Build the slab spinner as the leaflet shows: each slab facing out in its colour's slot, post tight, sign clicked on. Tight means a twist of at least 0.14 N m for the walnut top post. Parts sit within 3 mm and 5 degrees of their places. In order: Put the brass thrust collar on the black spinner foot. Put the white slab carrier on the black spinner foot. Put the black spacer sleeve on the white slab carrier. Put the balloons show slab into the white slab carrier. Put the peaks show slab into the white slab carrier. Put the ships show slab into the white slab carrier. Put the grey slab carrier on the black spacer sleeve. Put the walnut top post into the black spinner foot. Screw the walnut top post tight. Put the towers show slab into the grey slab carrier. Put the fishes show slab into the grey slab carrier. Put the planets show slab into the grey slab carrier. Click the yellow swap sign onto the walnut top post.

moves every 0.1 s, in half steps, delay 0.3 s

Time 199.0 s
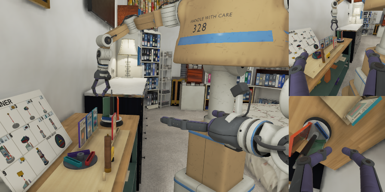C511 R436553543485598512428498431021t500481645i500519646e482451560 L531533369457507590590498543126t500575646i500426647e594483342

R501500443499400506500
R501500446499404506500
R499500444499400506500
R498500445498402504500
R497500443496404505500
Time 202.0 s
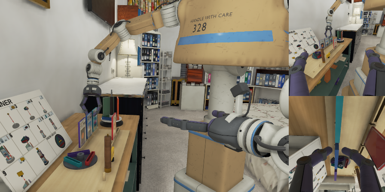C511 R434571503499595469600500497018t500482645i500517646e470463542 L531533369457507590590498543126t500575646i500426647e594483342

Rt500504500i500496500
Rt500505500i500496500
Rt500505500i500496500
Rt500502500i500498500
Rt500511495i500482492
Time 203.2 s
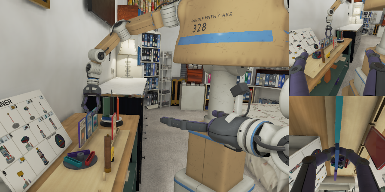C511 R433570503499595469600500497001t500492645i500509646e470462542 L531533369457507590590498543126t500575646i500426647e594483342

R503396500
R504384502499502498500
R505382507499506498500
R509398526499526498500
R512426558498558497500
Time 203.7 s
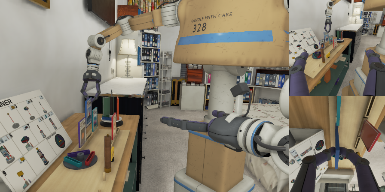C511 R433549503498595469600501497001t500492645i500509646e474453551 L531533369457507590590498543126t500575646i500426647e594483343

R522452580495580496500e573498561
R537468589494586499500e591506565
R553480588496586501500e603512559
R568486589496588501500e612512553
R570496585496586501500e609512540
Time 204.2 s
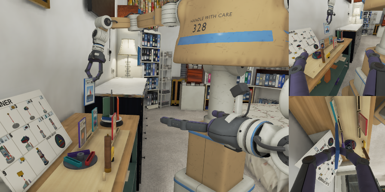C511 R435527514487595470591499458001t500492645i500509646e488449565 L531533369457507590590498543126t500575646i500426647e594483343

R562508584496584501500e593514524
R545528584497584502500e574516514
R526552585498588504500e549520507
R512572572500576503500e521528502
R506586557500560503500e501536494
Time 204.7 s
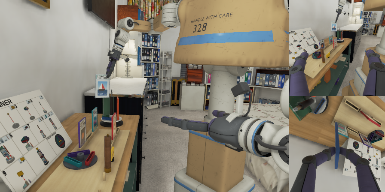C511 R451525539466593486532497405001t500492645i500509646e518453578 L531533369457507590590498543126t500575646i500426647e594483343

R504590537500538503500e497542492
R504584517501516502500e494540492
R505568504e493536490
R503552500
R502534499
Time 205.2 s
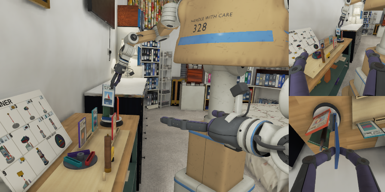C511 R454546556462592507471495405001t500492645i500509646e524461578 L531533369457507590590498543126t500575646i500426647e594483343

R502512499
hold
hold
R506502501
R506506501497500500500
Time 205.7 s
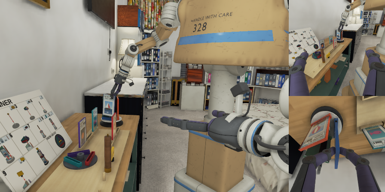C511 R454559557462592508469496405001t500492645i500509646e523467576 L531533369457507590590498543126t500575646i500426647e594483343

R506506501
R503504500
R504504499
R506504498
R506506498
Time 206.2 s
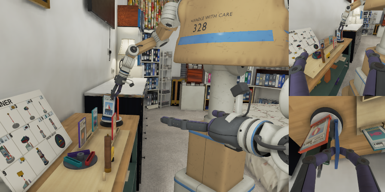C511 R454560557462592507469495405001t500492645i500509646e524468576 L531533369457507590590498543126t500575646i500426647e594483343

R504506499
R498506501500498497500
R495506503498500494500
R492504503498500494500
R494502502498500494500
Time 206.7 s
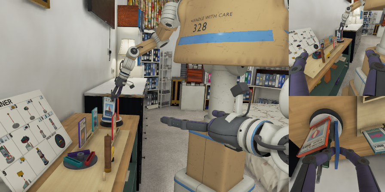C511 R455563557462592507469495405001t500492645i500509646e524469576 L531533369457507590590498543126t500575646i500426647e594483343

R498502501
hold
hold
hold
hold
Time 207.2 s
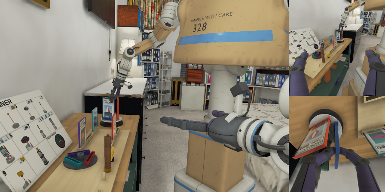C511 R453565557467594506469495405001t500492645i500509646e519469575 L531533369457507590590498543126t500575646i500426647e594483343

Rt500522487i500465477
Rt500508496i500487494
Rt500499500i500501500
Rt500497500i500503500
Rt500496500i500504500
Rt500492500i500507500
Rt500492501
Rt500495501
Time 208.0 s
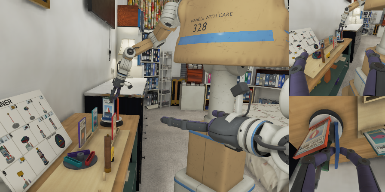C511 R453565557467594506469495405005t500489645i500511646e519469575 L531533369457507590590498543126t500575646i500426647e594483343

hold
hold
hold
hold
hold
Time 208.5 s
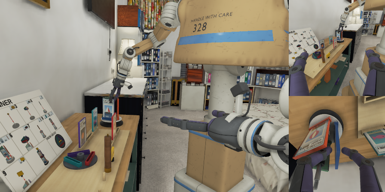C511 R453565557467594506469495405020t500481646i500518646e519469575 L531533369457507590590498543126t500575646i500426647e594483343

R501472494499488498500t500493500i500507500
R498450484499472496500
R494452470500448490500e472468503
R489462457501422484500 L503498500
R486468449502410482500
R485470444504408482500
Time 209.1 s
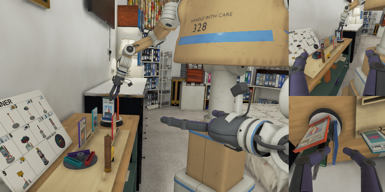C511 R452560556468595502479495402030t500476646i500523646e518466576 L531533369457507590590498543126t500575646i500426647e594483343

R486470439508406484500e412470467
R487472433510404486500e410476456
R487476430512404489500e405476445
R488482425514402492500e408476436
R489488419515402494500
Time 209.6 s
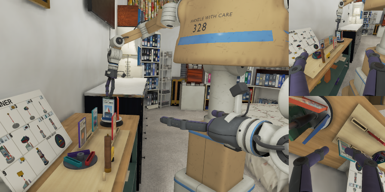C511 R449552542488599488556496417034t500474646i500525646e500456572 L531533369457507590590498543126t500575646i500426647e594483343

R490490417515402497500
R492492413513402501500
R493494411512402504500
R494496409513400508500
R493496407513402511500
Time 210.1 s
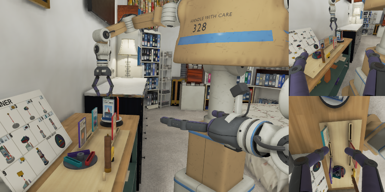C511 R445548521503600498600497495034t500474646i500525646e477450554 L531533369457507590590498543126t500575646i500426647e594483343

R496498407511406512500
R498500401512404516500
R499504395511408522500e473498406
R502506396506414525500e481498415
R502510393501418529500
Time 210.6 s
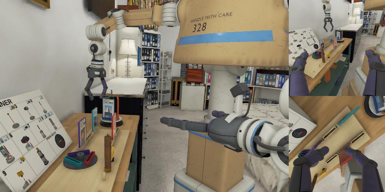C511 R442548496492599509565498576034t500474646i500525646e463449532 L531533369457507590590498543126t500575646i500426647e594483343

R504512392498420531500e496522439
R503514394494424529500e501534463
R504516399488428528500
R502528406484432526500e505546504
R498544418485440523500e507556507
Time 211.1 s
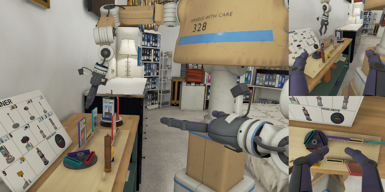C511 R441551466464593497488499599034t500474646i500525646e459451510 L531533369457507590590498543126t500575646i500426647e594483343

R495570452489462515500
R498596480491482509500
R499604496494494502500
R500592503
R499574506
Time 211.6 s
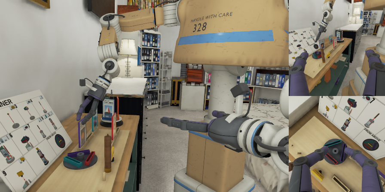C511 R441562442456583466437498578034t500474646i500525646e460464507 L531533369457507590590498543126t500575646i500426647e594483343

R500554507
R502532506
hold
hold
R500496503
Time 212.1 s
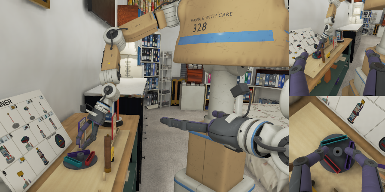C511 R441586441457582463435500576034t500474646i500525646e466480500 L531533369457507590590498543126t500575646i500426647e594483343

hold
hold
R500496503
R497498502
R497498502
hold
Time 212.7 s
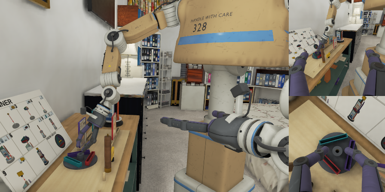C511 R441587442457582463435500576034t500474646i500525646e467481499 L531533369457507590590498543126t500575646i500426647e594483343

hold
R502514503
R502532503498500501500
R504536502
R503530500
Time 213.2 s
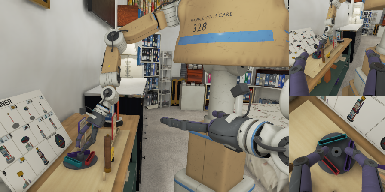C511 R440588442457582463435500576034t500474646i500525646e467481499 L531533369457507590590498543126t500575646i500426647e594483343

R503518500
hold
hold
Rt500505500i500496501
hold
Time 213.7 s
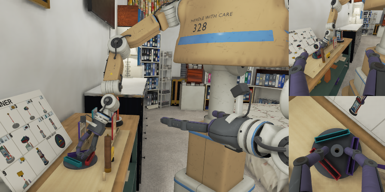C511 R440596442456582462435500576033t500474646i500524646e471488496 L531533369457507590590498543126t500575646i500426647e594483343

Rt500505500i500496500
Rt500505500i500495500
Rt500499500i500494500
Rt500504499i500493498
Rt500514494i500479491
Rt500525489i500468483
R503494500t500528487i500465480
R503474500i500464480
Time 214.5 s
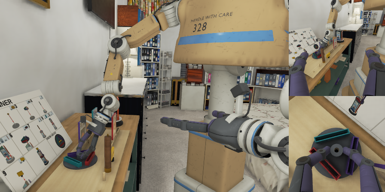C511 R440596442456582463435500576024t500478646i500519647e471488496 L531533369457507590590498543126t500575646i500426647e594483343

R501448502
R501422502
R501402502
R502388499
R503380500
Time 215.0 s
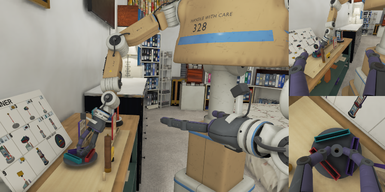C511 R440591442456582463435500576020t500481646i500518646e469484498 L531533369457507590590498543126t500575646i500426647e594483343

R503380508500504500500
R506382518500508500500
R515400548502518499500
R521424578502528499500
R524436596500534500500e505462548
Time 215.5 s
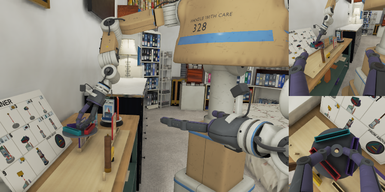C511 R440562443456581463436500577020t500481646i500518646e461464510 L531533369457507590590498543126t500575646i500426647e594483343

R523446604501536502500
R517454610503536500500
R511462612502534499500
R503470618503532500500
R499478619503528500500
